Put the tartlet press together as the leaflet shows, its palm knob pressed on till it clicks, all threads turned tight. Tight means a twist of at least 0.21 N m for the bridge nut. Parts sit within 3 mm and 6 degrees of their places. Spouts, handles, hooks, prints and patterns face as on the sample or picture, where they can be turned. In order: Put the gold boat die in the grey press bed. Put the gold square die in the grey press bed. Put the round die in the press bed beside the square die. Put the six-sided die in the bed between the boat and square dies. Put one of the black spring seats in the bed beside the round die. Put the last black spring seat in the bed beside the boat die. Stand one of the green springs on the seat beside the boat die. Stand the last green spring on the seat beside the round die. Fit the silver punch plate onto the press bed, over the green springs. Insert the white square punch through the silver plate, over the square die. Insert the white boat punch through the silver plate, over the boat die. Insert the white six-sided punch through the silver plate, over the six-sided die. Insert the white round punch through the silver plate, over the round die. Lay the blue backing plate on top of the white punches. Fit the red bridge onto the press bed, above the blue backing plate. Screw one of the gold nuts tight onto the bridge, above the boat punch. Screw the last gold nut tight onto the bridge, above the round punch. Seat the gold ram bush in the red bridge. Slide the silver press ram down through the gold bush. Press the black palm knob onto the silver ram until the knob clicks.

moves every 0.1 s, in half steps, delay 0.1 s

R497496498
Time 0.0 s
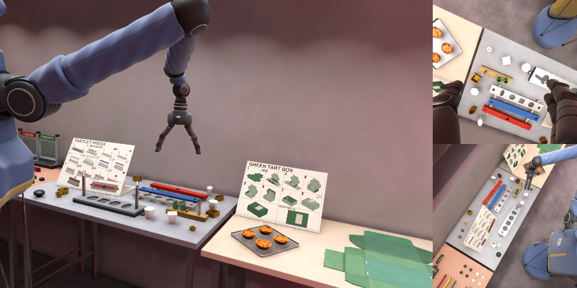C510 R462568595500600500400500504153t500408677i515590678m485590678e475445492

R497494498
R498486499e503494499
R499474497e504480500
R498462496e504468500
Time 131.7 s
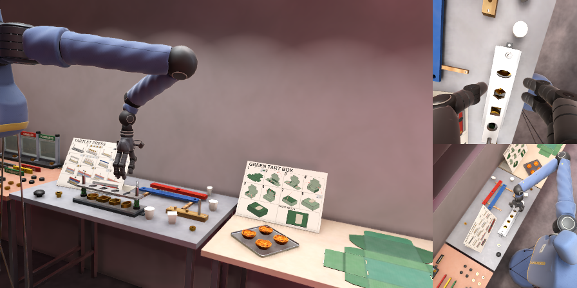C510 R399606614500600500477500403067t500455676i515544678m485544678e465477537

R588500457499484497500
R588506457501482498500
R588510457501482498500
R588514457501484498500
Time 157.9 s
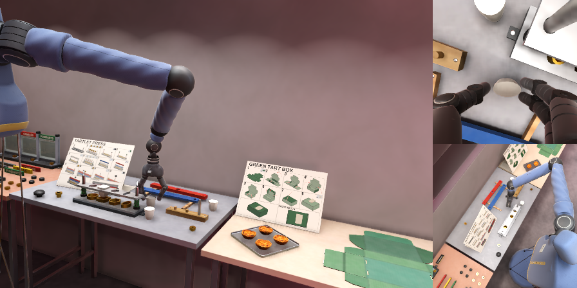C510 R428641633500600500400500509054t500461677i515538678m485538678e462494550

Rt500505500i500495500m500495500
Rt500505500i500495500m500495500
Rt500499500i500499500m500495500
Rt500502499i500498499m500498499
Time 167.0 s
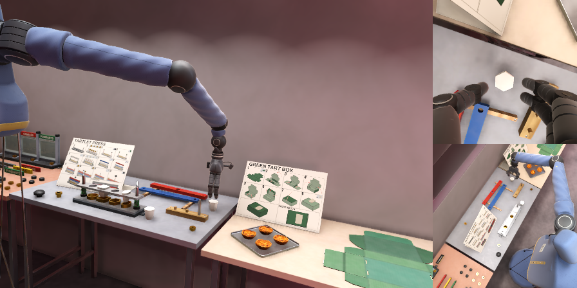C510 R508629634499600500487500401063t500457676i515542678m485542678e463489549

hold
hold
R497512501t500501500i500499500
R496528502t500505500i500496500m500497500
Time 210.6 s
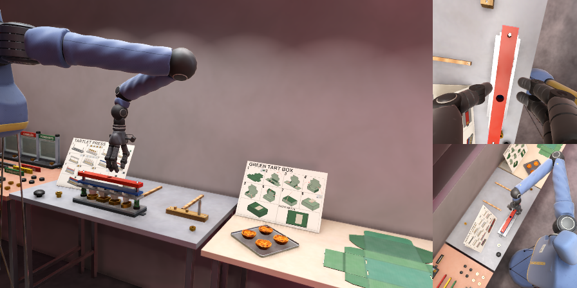C510 R389600618500600500470500404047t500465676i515534678m485534678e464478552

R587494454500484500500
R586502456501484498500
R588512457501484498500
R586518456499482497500
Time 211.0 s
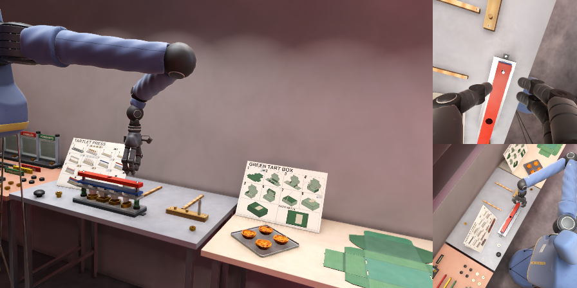C510 R412599608500600500484500401047t500465676i515534678m485534678e464477525

R586524456499484497500
R584530456500484500500
R584532456500484500500
R583534458501484498500e484502440
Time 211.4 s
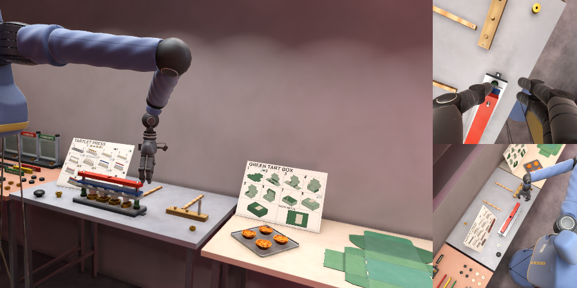C510 R432606598500600499497499400047t500465676i515534678m485534678e461476507

R583536458503486499500e484502444
R581536457501486498500e487502455
R581536457501484498500
R582538460501484498500
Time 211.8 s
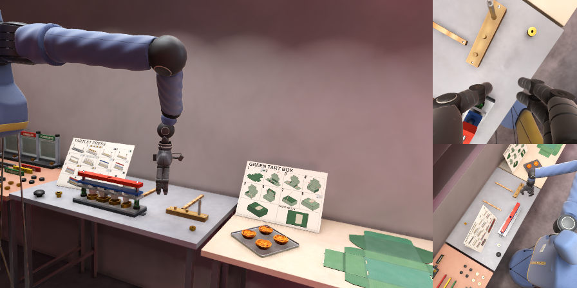C510 R450615589500600500509500400047t500465676i515534678m485534678e459476496

R583536458501486498500
R581536457501486498500
R581536457501484498500e496502491
R580536459501484498500e500502500
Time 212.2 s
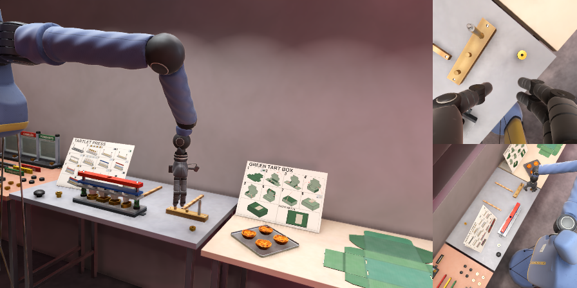C510 R469624580499600500521500402047t500465676i515534678m485534678e457475491

R572540464501486498500e503504511
R559542470501490498500
R533540482501494498500
R508532491
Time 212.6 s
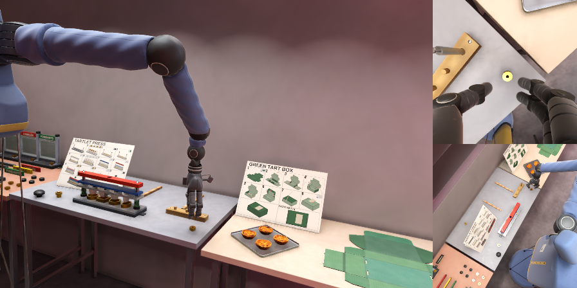C510 R485634573499600500530501405047t500465676i515534678m485534678e458476493

R498516496
R497502498
hold
hold
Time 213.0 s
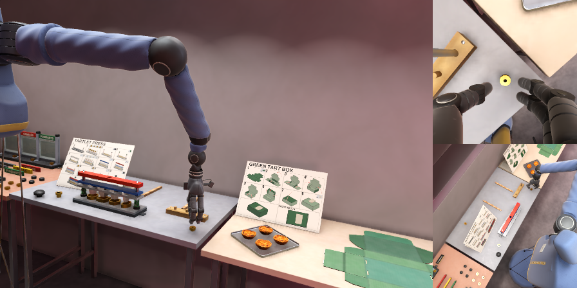C510 R485637572500600501530501405047t500465676i515534678m485534678e459477495

R496514502t500504500i500495500m500495500
R497530505t500503499i500497499m500497499
R498538503t500511498i500491498m500491498
R498536503t500502500i500497500m500498500
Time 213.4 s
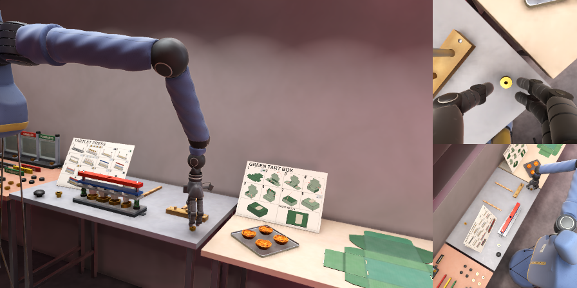C510 R485642573500600500530500405041t500468676i515531678m485531678e460477499

R498528499t500509498i500492498m500492498
R497516498t500497501i500502501m500502501
R497506498m500502501
hold
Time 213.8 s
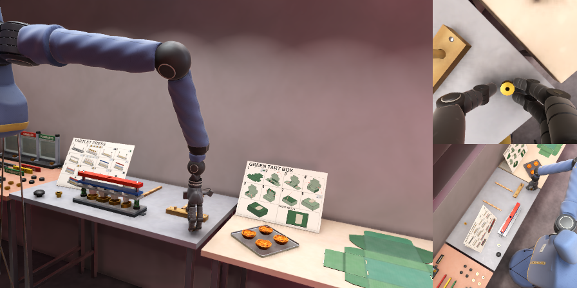C510 R485648573500600500530500405031t500473675i515526677m485526677e461479505

Rt500498501
hold
Rt500503500i500496500m500496500
Rt500505500i500495500m500495500
Rt500505500i500495500m500495500
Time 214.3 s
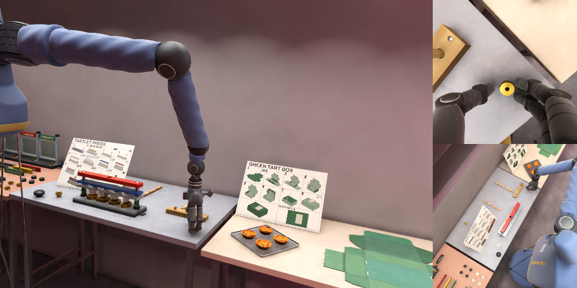C510 R485649573500600501530501405037t500470677i515529678m485528678e461479505

Rt500505500i500495500m500495500
Rt500505500i500495500m500495500
Rt500505500i500495500m500495500
Rt500505500i500495500m500495500
